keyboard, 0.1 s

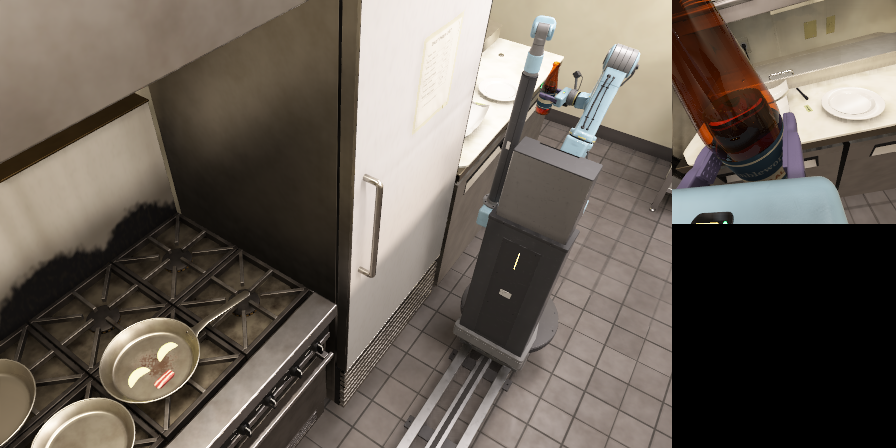R 901 1192 2037, -76 1 65, 65 -1 76, 58. Base. Camera 1435, 1 70 72, 100 -1 0

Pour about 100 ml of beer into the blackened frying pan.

> d4 r2 s8 q1 x10
